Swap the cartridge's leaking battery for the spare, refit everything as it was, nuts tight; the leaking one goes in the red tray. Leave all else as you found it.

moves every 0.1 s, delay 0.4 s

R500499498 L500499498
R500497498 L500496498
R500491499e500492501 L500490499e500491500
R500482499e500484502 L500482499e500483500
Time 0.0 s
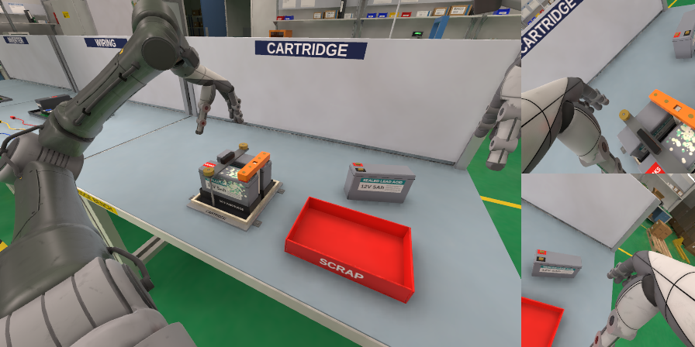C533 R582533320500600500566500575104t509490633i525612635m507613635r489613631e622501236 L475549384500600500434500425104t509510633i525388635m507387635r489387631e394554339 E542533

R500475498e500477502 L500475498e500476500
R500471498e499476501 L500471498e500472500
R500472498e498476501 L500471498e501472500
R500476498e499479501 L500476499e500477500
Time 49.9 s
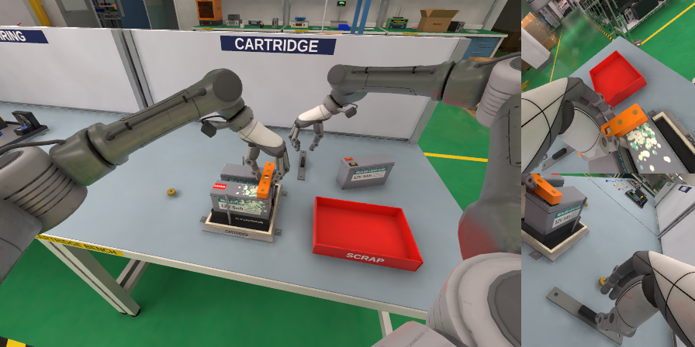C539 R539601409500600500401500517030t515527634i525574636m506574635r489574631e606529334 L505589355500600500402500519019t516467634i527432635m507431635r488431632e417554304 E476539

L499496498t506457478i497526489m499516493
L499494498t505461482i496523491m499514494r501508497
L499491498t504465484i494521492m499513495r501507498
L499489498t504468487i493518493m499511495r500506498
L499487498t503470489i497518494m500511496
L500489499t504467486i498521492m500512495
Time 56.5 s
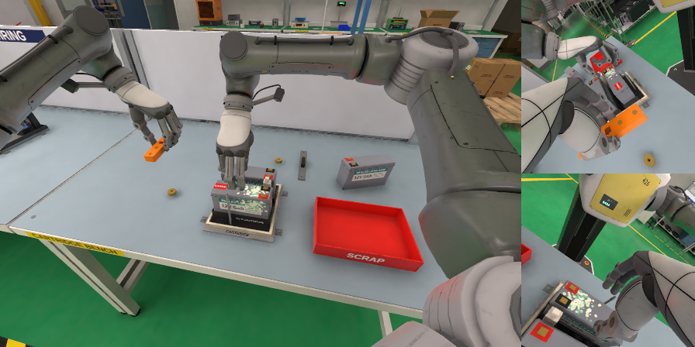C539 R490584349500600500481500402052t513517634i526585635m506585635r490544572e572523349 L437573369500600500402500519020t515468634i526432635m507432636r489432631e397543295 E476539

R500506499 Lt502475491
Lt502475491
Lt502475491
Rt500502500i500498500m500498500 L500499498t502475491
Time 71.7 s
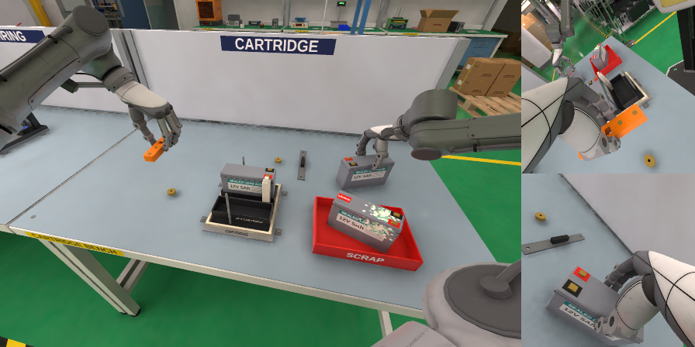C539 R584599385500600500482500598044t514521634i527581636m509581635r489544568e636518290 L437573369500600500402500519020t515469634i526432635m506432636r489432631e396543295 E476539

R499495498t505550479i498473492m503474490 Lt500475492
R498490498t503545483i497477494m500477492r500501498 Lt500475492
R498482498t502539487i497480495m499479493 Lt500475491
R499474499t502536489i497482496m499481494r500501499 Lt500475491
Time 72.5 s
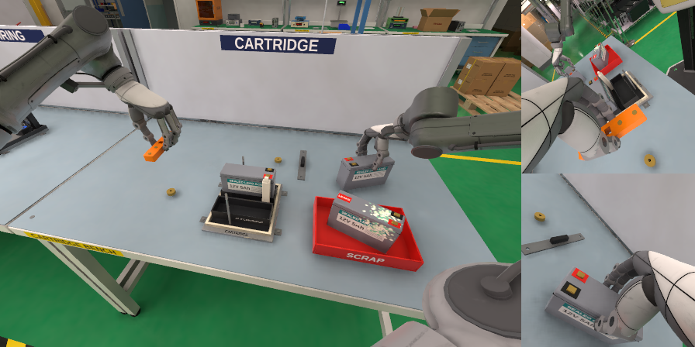C539 R583597384500600499483501598044t514520634i527580636m507581636r489545561e636518288 L437573369500600500402500519020t515469634i525432635m506432635r489432631e396543294 E476539

Rt507552478i497474492m499473489 Lt500475492
Rt507556474i496472491m499471487 Lt500475491
Rt507555475 Lt500475491
Rt507554475 Lt500475491
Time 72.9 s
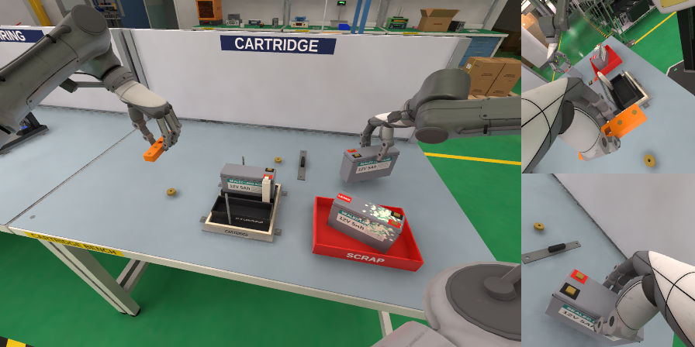C539 R583589385500600500482500598045t513519634i526580635m507581636r489546560e636516286 L436573369500600500402500519020t515468634i525432635m506432635r489432631e396543295 E476539

Rt506552477i497473492m499472488 Lt500475491
Rt506549480i498475493m499474490 Lt500475491
R498492498500499500500t504543485i498479495m499477492 Lt499475491i498515495
R495490497501497500500t503539487i498481495m500479492 Lt499475492
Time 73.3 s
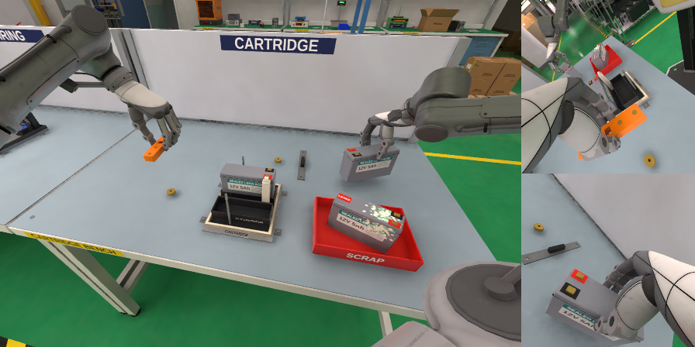C539 R583589385500600500482500598044t514520634i526580635m507581636r489546560e636516286 L436573369500600500402500519020t515468634i525432635m506432635r489432631e396543294 E476539

R491486495501494500500t503536489i497482496m500481493 Lt499475492
R488482493500491500500t502534490i498483496m500482493 Lt499475491
R484479491500487500500t504536489i498482496m499481493 L499498497t499475491m500507498
R480476490500484500500t504541487i498480495m499478492 Lt499475491
R477473490500482500500t505545483i497477493m499476490 Lt499475491
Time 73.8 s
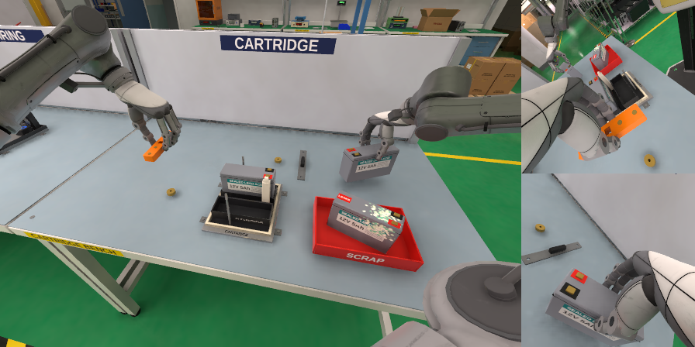C539 R583588384500600500480500598045t514520634i526580636m506581636r489546560e636516286 L436573369500600500402500519020t515468634i525432635m506432635r489432631e396543294 E476539

R476471490500481500500t506548481i497476493m500475490 Lt499475491r500503499
R476471489500480500500t506548481 Lt499475491
R476472488500480500500t506549480i497475493m499474489 Lt499475491
R475472489500480500500t506549481 Lt499475491
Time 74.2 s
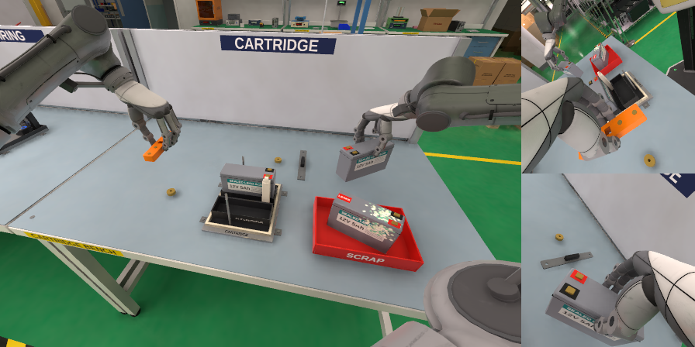C539 R577583382500600500464500593045t513520634i526580636m506581636r489546560e636515285 L436573369500600500402500519020t515468634i525432635m506432636r489432631e396543294 E476539

R475474489500481501500t506548481i496476493m498475490 Lt499475491
R475477489499481501500t506547482m499475490 Lt499475491
R476482489499480500500t505546483i497477494m500476491 Lt499475491
R476486489500480500500t505545483 Lt499475491
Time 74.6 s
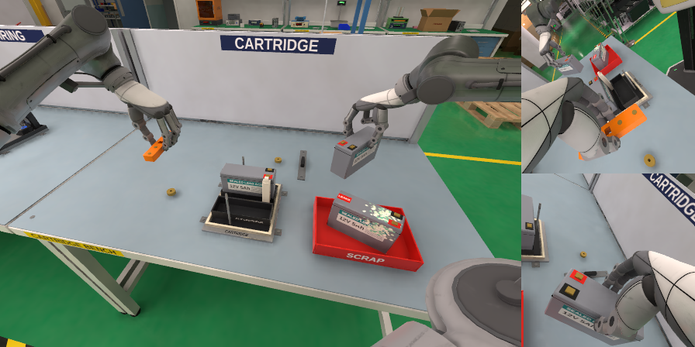C539 R567574378500600500440500580044t513520634i527580636m507581636r489546560e636516287 L436573369500600500402500519020t515468634i525432635m506432636r489432631e396543294 E476539

R476490489500480500500t505545483 Lt499475491
R475491489500481500500t505545484i497478494m499477491 Lt499475491
R475491489500481500500t505544484 Lt499475491
R476491489500481500500t505543484i497479494 Lt499475491
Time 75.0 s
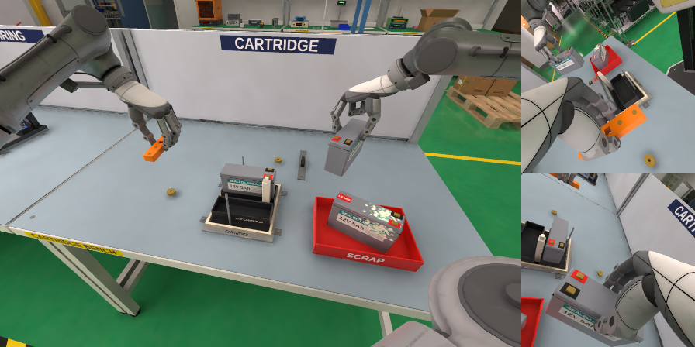C539 R558567374500600500420500560044t513520634i526580636m506581636r489546560e635518292 L437573369500600500402500519020t515468634i525432635m506432636r489432631e396543295 E476539

R476491489500480500500t504543484e489504524 Lt499475491
R475491489500480500500t504543484 Lt499475491
R475491489500480500500t505544484i498478494 Lt499475491
R476492488499481500500t505544484 Lt499475491
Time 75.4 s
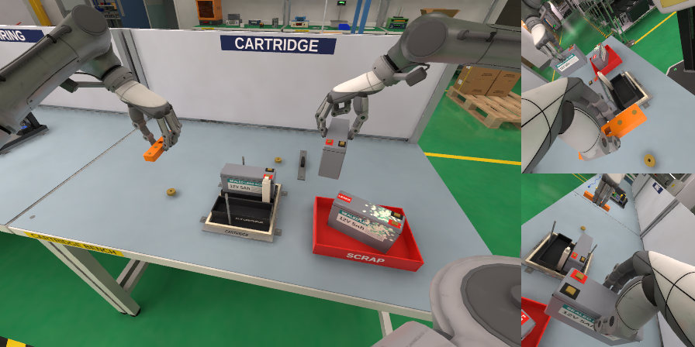C539 R548566371500600500407500536045t513520634i526580636m507581636r489546560e632520299 L437573369500600500402500519020t515468634i525432635m506432636r489432631e396543294 E476539

R476491488499481500500t505544484 Lt499475491
R476491489500481500500t505544484 Lt499475491
R476491489500480500500t505543484 Lt499475491
R476492489500480500500t505543485i497479494 Lt499475491
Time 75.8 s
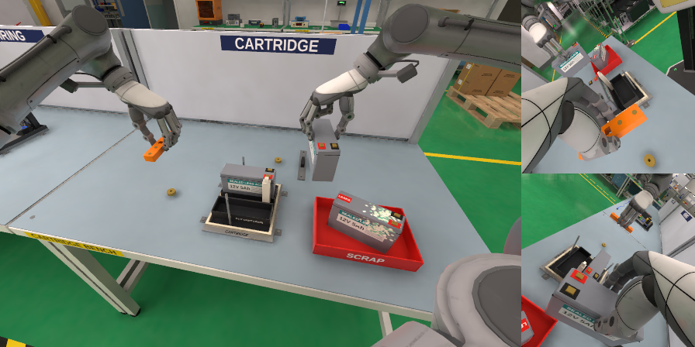C539 R540565367500600500401500512044t513520634i526580636m507581636r489546560e628522308 L437573369500600500402500519020t515468634i525432635m506432636r489432631e396543294 E476539

R475491489500480500500t505543485m499478491 Lt499475491
R475491489500481500500t505542485 Lt499475492
R476491488500481500500t505542485e475504525 Lt499475492
R476491488500481500500t505543485e474504524 Lt499475491
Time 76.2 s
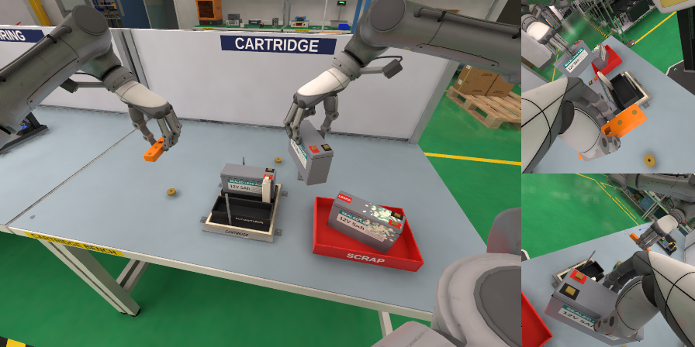C539 R530565364500600500401500484044t513520634i527580636m507581636r489546560e621524318 L437573369500600500402500519020t515468634i525432635m506432636r489432631e396543294 E476539

R476491488500480500500t505543484m499477491e472504524 Lt499475491
R476491489500480500500t505543484e470505524 Lt499475491
R476492489500481500500t505543485e468504523 Lt499475491
R475492489500481500500t505543484e467505522 Lt499475491
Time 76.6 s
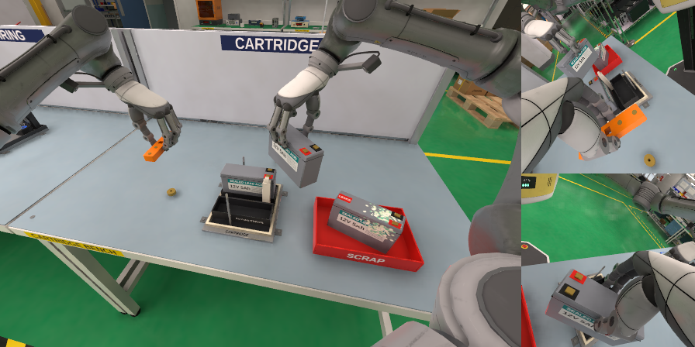C539 R519564359500600500411500454044t513520634i527580636m507581636r489546560e613527328 L437573369500600500402500519020t515469634i525432635m506432636r489432631e396543294 E476539

R475491488500480500500t505543484e465504521 Lt499475491
R476491489500480500500t506543485e463503520 Lt499475492
R476491488501481500500t506543485e463503518 Lt499475492
R476492489501481500500t506543485e463503516 Lt499475491
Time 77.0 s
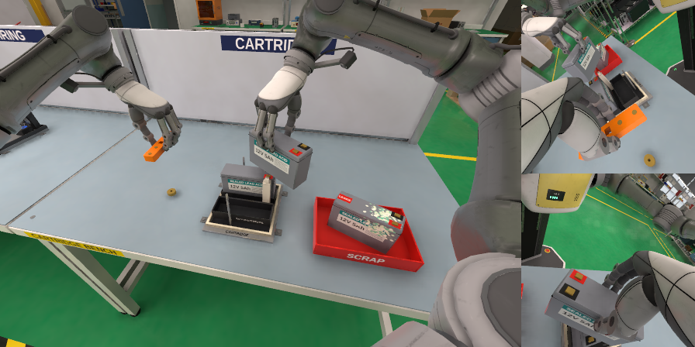C539 R510563355500600499427500431044t513520634i527580636m508581636r489546560e601528337 L437573369500600500402500519020t515468634i525432635m506432636r489432631e396543294 E476539

R478492489500482500500t506543485e464503514 Lt499475491
R480492490500484500500t506543485e465501512 Lt499475491
R483492491500486500500t506543485e470501509 Lt499475491
R488492493500490500500t506542485e477499506 Lt499475491
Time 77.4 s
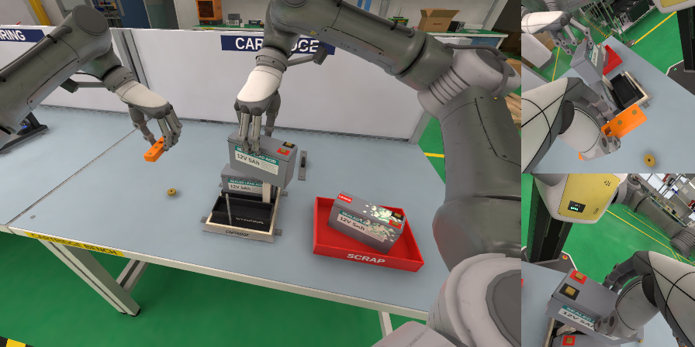C539 R501562352500600499446499416044t513520634i527580636m508581636r489546560e588530345 L437573369500600500402500519020t515469634i525432635m506432636r489432631e396543294 E476539

R492493495500494500500t506542485e486499503 Lt499475492
R496493496501497500500t506542485e491499502 Lt499475492
R498494497501498500500t506543485e492500502 Lt498475491
Rt506543485i496479494e495500501 Lt499475491
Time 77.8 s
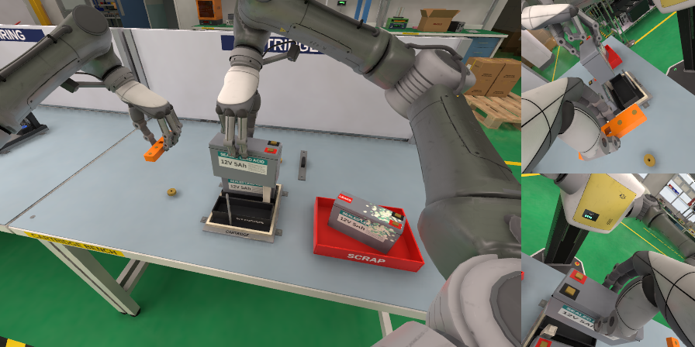C539 R492561348500600499471499404044t513520634i527580636m508581636r489546560e576531349 L437573369500600500402500519020t515468634i525432635m506432636r489432631e397543294 E476539

Rt506543485 Lt498475491
Rt506543485 Lt498475491
Rt507543484 Lt498475492m500507497
R499493497t507544484i498478494 Lt498475492
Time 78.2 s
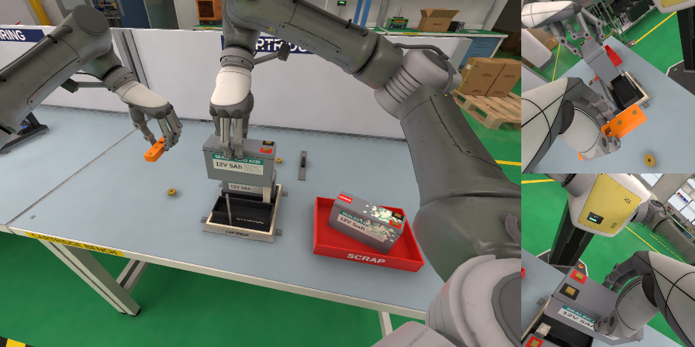C539 R490561347500600500477500403044t513520634i527580636m508581636r489546560e572531350 L437573369500600500402500519020t515469634i525432635m506432636r489432631e396543294 E476539

Rt507544484 Lt498475491
Rt507545484 Lt498475491
Rt507544484 Lt498475491
R499493497t507544484 Lt498475491
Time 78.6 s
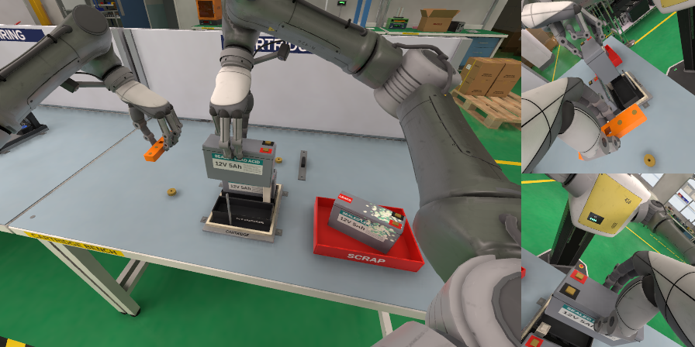C539 R490561347500600500477500403044t513520634i526580636m507581636r489546560e572531350 L437573369500600500402500519020t515468634i525432635m506432636r489432631e397543294 E476539

Rt507543484 Lt498475491
Rt507543484 Lt498475491
Rt507543485 Lt498475491
R500495498t507543485 Lt498475491
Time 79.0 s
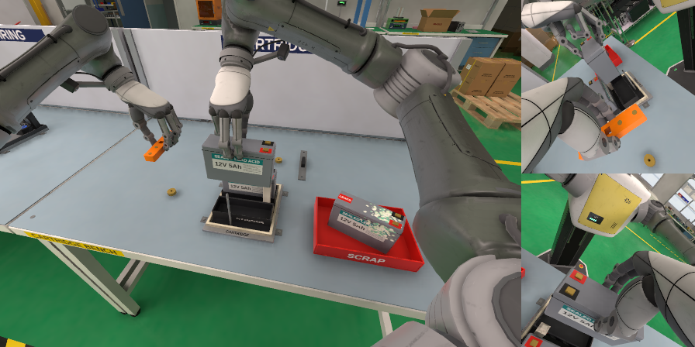C539 R490561347500600500477500403044t513520634i527580636m508581636r489546560e572531350 L437573369500600500402500519020t515469634i525432635m506432636r489432631e397543294 E476539

R501500499500501500500t507543484 Lt498475491
R501507499500502500500t507543485e501506501 Lt498475491
R501518499t507543485e501511502 Lt498475491
R500527498t507543485e502515502 Lt498475491
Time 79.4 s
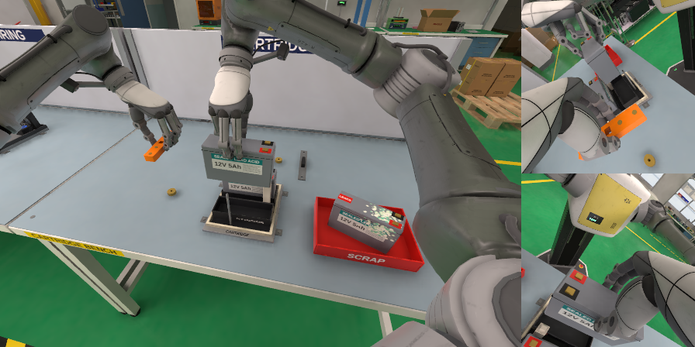C539 R489561347500600500477500403044t513520634i527580636m508581636r489546560e572531350 L437573369500600500402500519020t515469634i525432635m506432636r489432631e397543294 E476539

R500533498e502517502 Lt498475492
R500533498t505543485i497479494e502520502 Lt498475492
R500528499t505542485e500517502 Lt498475491
R499521499t505542485m498478491e498514502 Lt498475491
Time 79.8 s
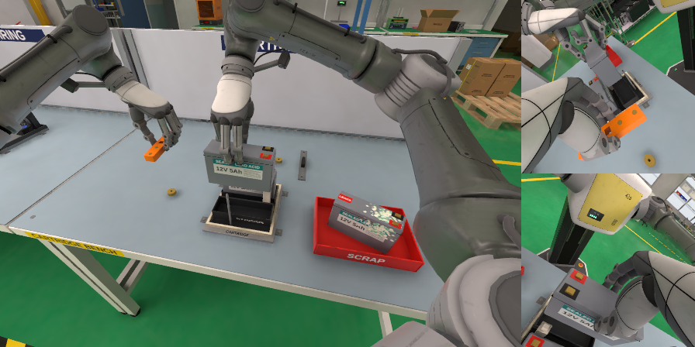C539 R490566348500600499475499403044t513520634i527580636m508581636r489546560e573534351 L437573369500600500402500519020t515469634i525432635m506432636r489432631e397543294 E476539

R500514498t505543485e499509501 Lt498475491
R500508498t505543484e498506501 Lt498475491
R500504498t505544484i497478494m500477491e498505501 Lt498475491
R500502498t505545484e497503501 Lt498475491
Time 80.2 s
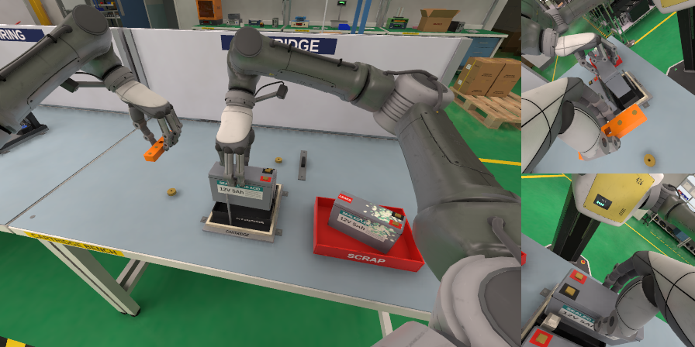C539 R490580348500600499475499403044t513520634i527580636m508581636r489546560e575541351 L437573369500600500402500519020t515469634i525432635m506432636r489432631e397543294 E476539

R500499498t505545483i497477494m499476491e497502501 Lt498475492
R500496498t505545484i497478494e497502501 Lt498475492
Rt505544484m499477491e496498501 Lt498475491
Rt505544484 Lt498475491
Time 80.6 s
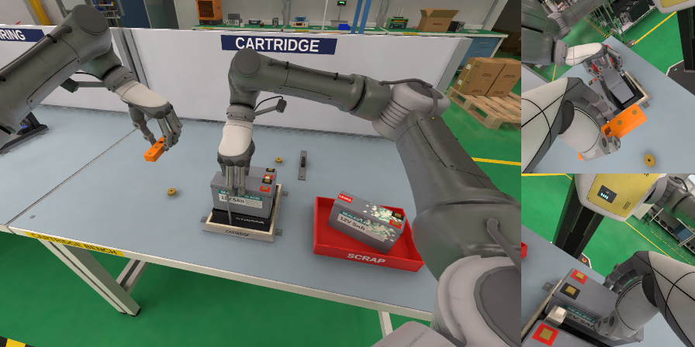C539 R490589348500600499475499403044t513520634i526580636m507581636r489546560e575545351 L437573369500600500402500519020t515469634i525432635m506432636r489432631e396543294 E476539

R499494499t505544484 Lt498475491
Rt505544484 Lt498475491
Rt505544484 Lt498475491
R500498498t505544484 Lt498475492
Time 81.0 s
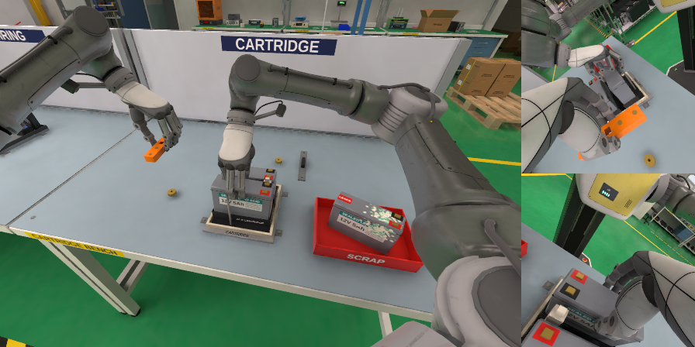C539 R490591348500600499476499403044t513520634i526580636m506581636r489546560e575546351 L437574369500600500402500519020t515469634i525432635m506432636r489432631e396543294 E476539

R500503498t505544484 Lt498475492
R500507498t505544484 Lt498475491
R500511498t503534490i498483496m499482494 Lt498475491
R499506498t501512498i499494499m500494498 Lt498475491
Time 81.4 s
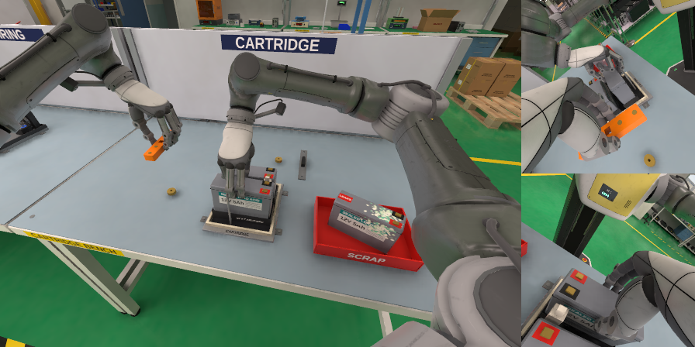C539 R490590348500600499476499403044t513520634i526580636m507581636r489546560e575545351 L437573369500600500402500519020t515469634i525432635m506432636r489432631e397542294 E476539

Rt500499500i500501500m501500500 Lt498475491
Rm500501500 Lt498475492
R501500499t500501500i500502500m500501500 Lt498475492
Rt500501500m500501500 Lt498475492
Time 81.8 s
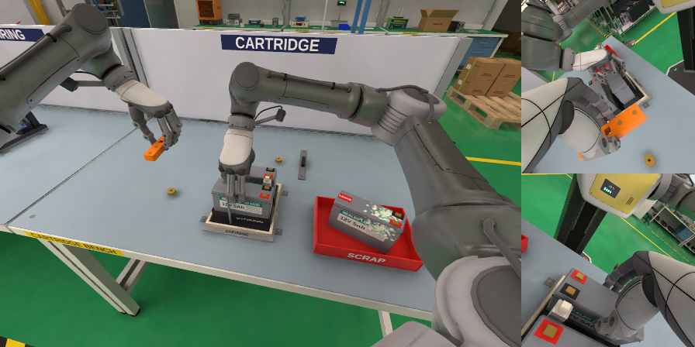C539 R490595348499600499476499403045t513519634i526580636m506581636r489546560e576548351 L437573369500600500402500519020t515469634i525432635m506432636r489432631e397543294 E476539

Rt500499500i500503500m500503500 Lt498475491
Rt499495499i500506500m500507499r500499503 Lt498475491
R500498498t499496499m500505499r500498506 Lt498475491
R500491498t500500499i500502500m500501500r500497507 Lt498475491
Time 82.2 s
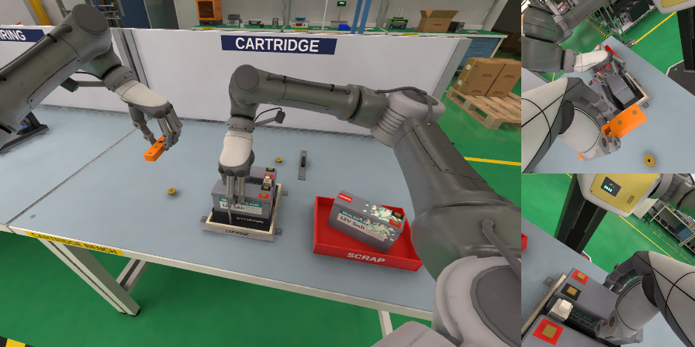C539 R490595348500600499475499403050t513516634i526582636m507582636r489546560e575548352 L437573369500600500402500519020t515469634i525432635m506432636r489432631e397543295 E476539

R500483499t500503500i500499500m500498500r500498507 Lt498475491
R500473499i500498500m500497500e497484500 Lt498475492
R499467499r500500503 Lt498475492
R499470499t500501500 Lt498475491
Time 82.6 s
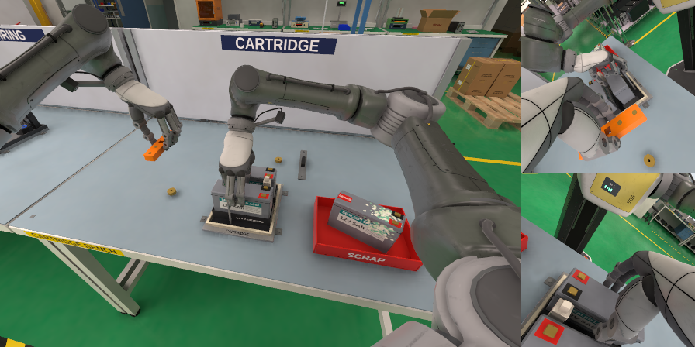C539 R490595348500600500475499403059t512513634i526587636m507588636r489545563e576548352 L437573369500600500402500519020t515469634i525432635m506432636r489432631e397543295 E476539

R499479498 Lt498475491
R500489499 Lt498475491
R500495499r500500501 Lt498475491
Lt498475492
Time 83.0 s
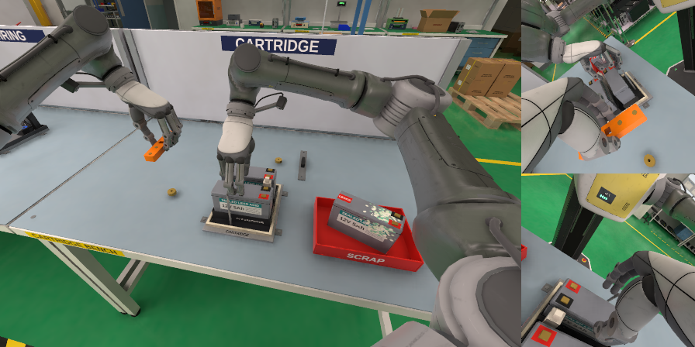C539 R490585348499600500475500403054t513516634i526586636m507585636r489543570e575543352 L437573369500600500402500519020t515469634i525432635m506432636r489432631e397543295 E476539

Lt498475492
Lt498475491
Lt498475491
Lt498475491
Lt498475491
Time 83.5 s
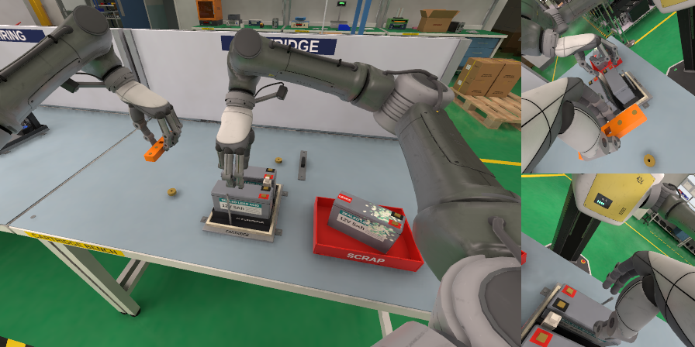C539 R490581348500600500475499403053t513516634i526586636m507585636r489543572e575540352 L437573369500600500402500519020t515469634i525432635m506432636r489432631e397543295 E476539

R500499499 Lt498475492
R500499500 Lt497475492
Lt497475491
R500499499 Lt498475491
Lt497475491
Lt497475491
Ri500501500 Lt497475492
Rt499494501i500508501m500504500r500499505 Lt497475492
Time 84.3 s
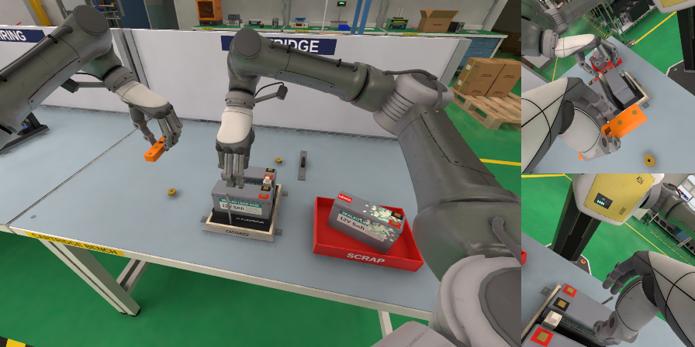C539 R490581349500600500475499403053t513516634i526586636m507585636r489543572e575540352 L437573369500600500402500519020t515469634i525432635m506432636r489432631e397543295 E476539

Rt497485502i500517502m500513501r499501526 Lt497475491
Rt496478500i499519500m500522500r498530553 Lt497475491
Rt497481498i499517498m500522500r498559552 Lt497475491
Rm500514499r500559529 Lt497475491
Rr501541505 Lt497475492
Rr501519498 Lt497475492
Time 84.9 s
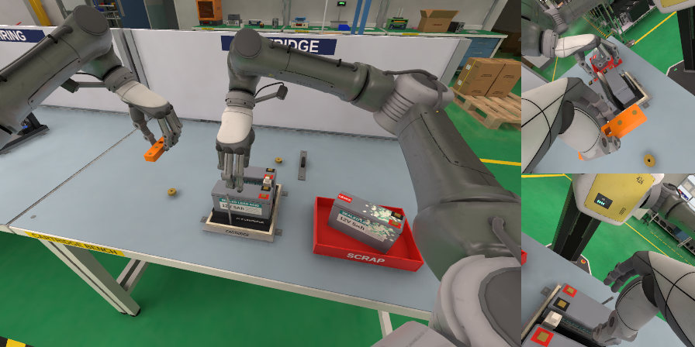C539 R490581349500600500475499403076t511505636i526600638m507594636r489542590e575540352 L437573369500600500402500519020t515469634i525432635m506432636r489432631e397543295 E476539

Lt497475491
R500495499 Lt497475491
R501488500500501500500 Lt497475491
R504485504500504500500 Lt497475492
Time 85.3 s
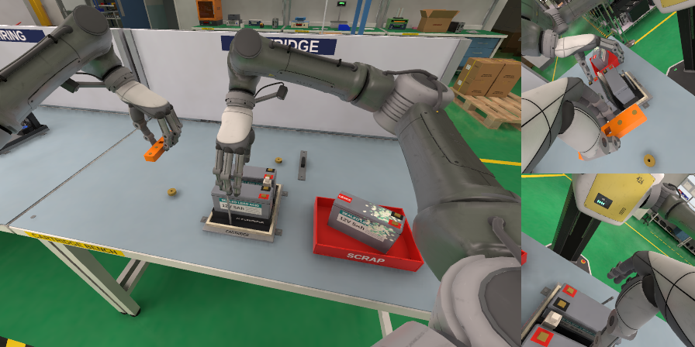C539 R490581349500600500475499403104t509490633i525612635m507612636r488608632e575540352 L437573369500600500402500519020t515469634i525432635m506432636r489432631e397543295 E476539

R509489510501509500500 Lt497475492
R515495517501513499500t501505501i500495501m500497500r500496500 Lt497475491
R520500522500517500500t501509501i500491501m500493500r500492500 Lt497475491
R523502525500519500500t502511500i500489500m500490500r500490500e525498491 L506499497t497475491
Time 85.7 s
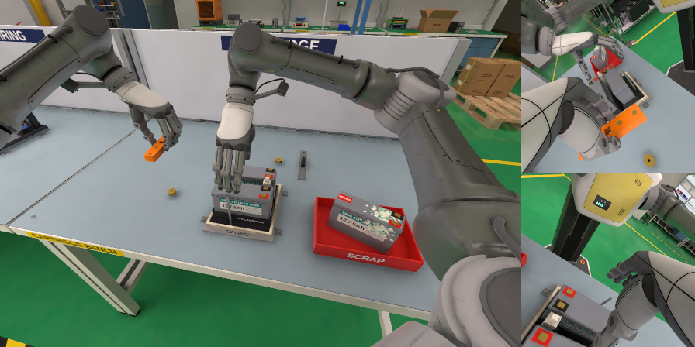C539 R490578349500600499475499403104t509490633i525612635m507613636r488613631e575540351 L437573369500600500402500519020t515469634i525432635m506432636r489432631e397543295 E476539

R523502526500520500500t502510500i500490500m500489500r500490500 L515499495t497475492
R522502526500520500500t502509500i500490500m500490500r500490500 L529499491500501500500t497475492
R522502525500519500500t502509500i500490500m500490500r500489500 L543499489t497475491
R522502525501519500500t502510500i500490500m500490500r500489500 L553500487500501500500t497475491
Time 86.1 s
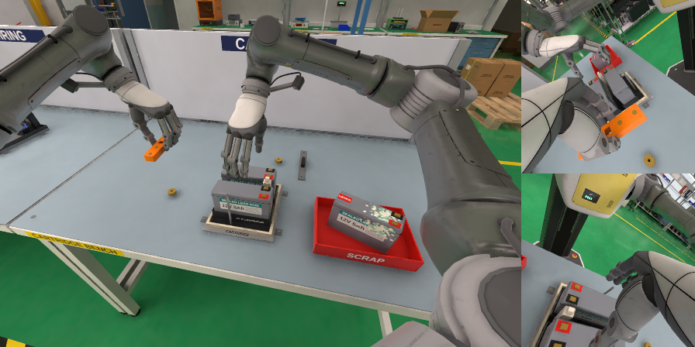C539 R497577357500600500456500410093t510497634i525604636m507607636r488607631e582538349 L437573369500600500402500519020t515469634i525432635m506432636r489432631e397543295 E476539

R522502525501519500500t502510500i500490500m500489500r500489500 L557500486500501500500t497475491e516503509
R522502526501520500500t502510500i500490500m500489500r500490500 L557499485t497475491e518501510
R522502526501520500500t502509500i500489500m500489500r500489500 L557499485500502499500t497475492e521500510
R522503525500520500500t501509500i500494500m500489500r500490500 L557499486t497475492
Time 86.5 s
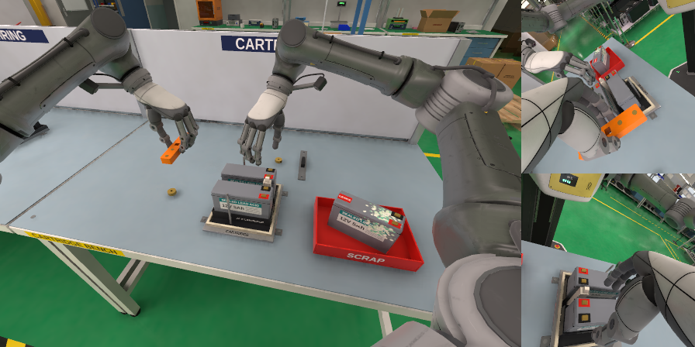C539 R506578368500600499433499426067t512509634i525591636m507594636r488593631e592537345 L451573366500600500402500520020t515469634i525432635m506432636r489432631e398544296 E476539

R522505525500519499500t501507501i500494500m500495500r500495500 L557500486t497475491
R522507526501519499500t500502500m500496500r500497500e510498493 L556499486500501500500t497475491
R521510525501519500500 L555500486t497475491
R522514525501520500500t500506498i500495499m500496499 L548499488501501499500t497475492
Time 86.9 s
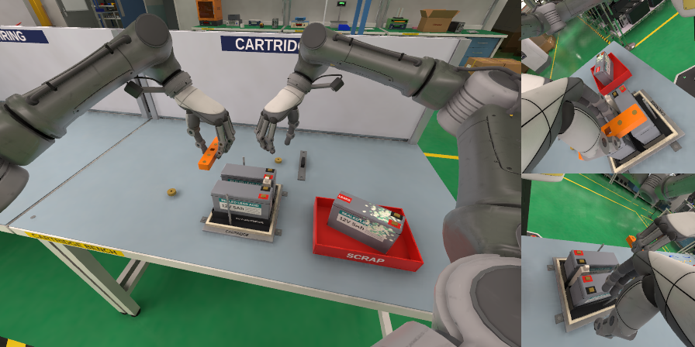C539 R514579378500600500417499445044t514520634i525579636m507581636r488581631e600537341 L471574361499600500402500522020t515469634i525432635m506432636r489432631e404545299 E476539

R521519525501520500500t500502500i500500499m500499500 L535499490501501499500t497475492
R521524526501520500500i500501500 L519499494t497475491
R521528526501519500500 L507499497t497475491
R520530524501518500500 L502499498t497475491
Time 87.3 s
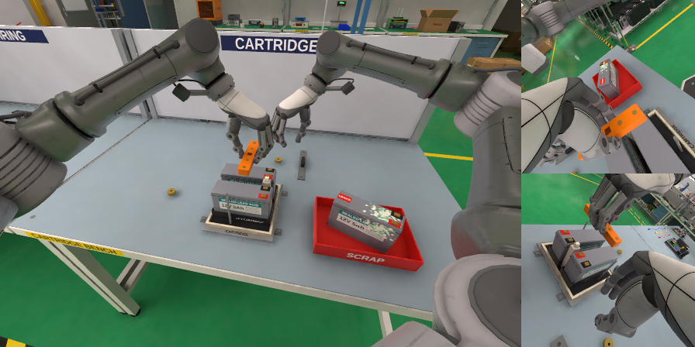C539 R524583390500600499404500473032t514525634i525573636m507574636r489575631e605536337 L497574356499600499403499524020t515469634i525432635m506432636r489432631e415544303 E476539

R519528522501517500500 Lt497475491
R515522516501514500500 Lt497475492
R510515511501509500500 Lt497475492
R506508506501505499500 Lt497475491
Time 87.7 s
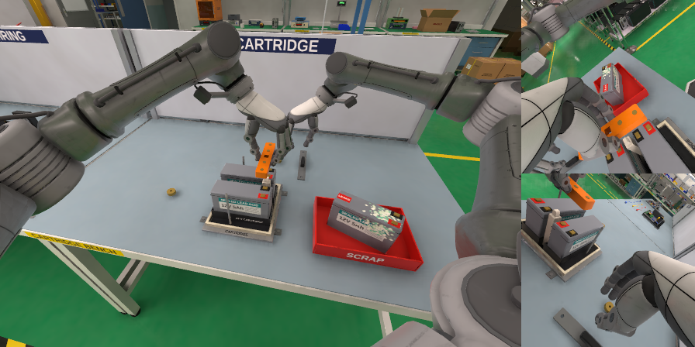C539 R533594402500600499400500501030t515527634i525574636m507573636r489575631e609539335 L505574354500600500403500524020t515469634i525432635m506432636r489432631e421544305 E476539

R502503502e497499502 Lt497475491
Lt497475491
Lt497475492
R499499498500500500500 Lt497475492
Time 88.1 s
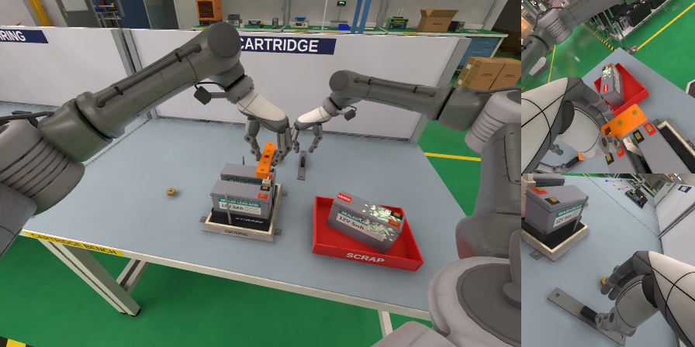C539 R539603409499600499402499518030t515527634i525574636m507573636r489575631e611543334 L505574354500600500403500524020t515469634i525432635m506432636r489432631e421545305 E476539

Lt497475491
Lt497475491
Lt497475491
Lt497475491
R499498498 Lt497475492
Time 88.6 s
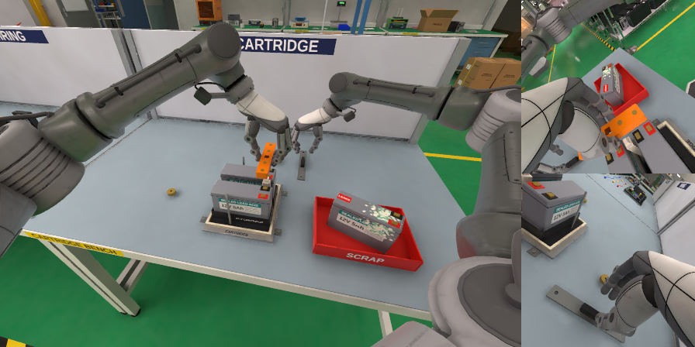C539 R539603409500600500402500519030t515527634i525574636m507573636r489575631e611542334 L505574354500600500403500524020t515469634i525432635m506432636r489432631e421545305 E476539

Lt497475492
Lt497475491
Lt497475491
Lt497475491
R500500499 Lt497475492
R500507499 L500505498t497475492
R500516499 L500513498t497475491
R499523499500499500500 L500521499t497475491m501507497e500512500
R499525499t500502500i500498500m500498500r500499500e496511503 L499524499t497475491e499513500
R499520498t501505500i500495500m500494500r500496500e496510504 L499520499t497475492e499512500
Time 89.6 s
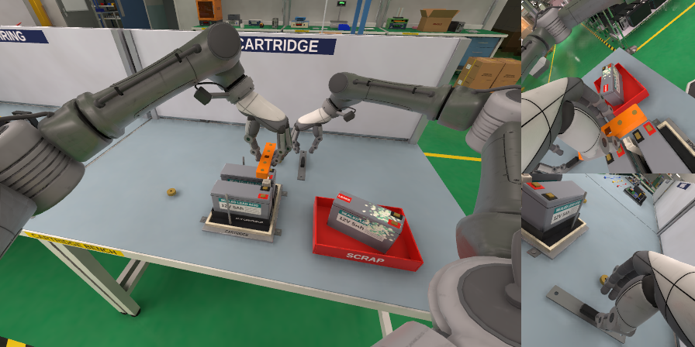C539 R539603409500600500402500519030t515527634i525574636m507573636r489575631e611542334 L505574354500600500403500524020t515469634i525432635m506432636r489432631e421545305 E476539

R500511499t501505500i500495500r500496500 L500514498t497475492
R500504498t501505500i500494500m500494500r500496500 L500509497t497475492
R500501499t501504500i500494500m500494500r500496500 L500506498t497475491
Rt501504500i500494500m500494500r500496500 L499503499t497475491m499506498
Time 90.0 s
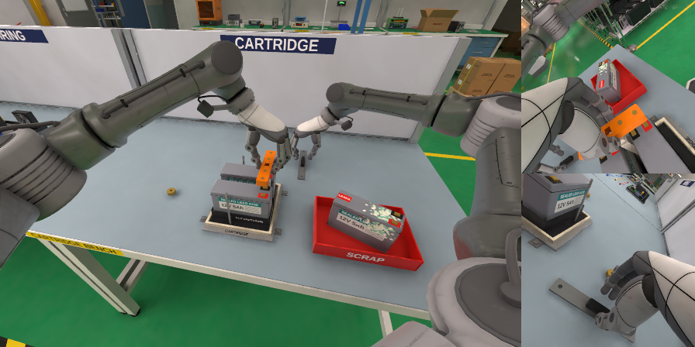C539 R539612409500600499402500518029t515528634i525573636m507573636r489574631e610545335 L505581354500600500403500524020t515469634i525432635m507432636r489432631e420548305 E476539

Rt501504500i500494500m500495500r500496500 L499501499t497475491
Rt500500499i500499500m500499500r500495500 Lt497475491
R500499498t501510497i499495498m500497498r500493500 Lt497475492
Rt502520493i498491496m499495497r500492500 Lt497475492
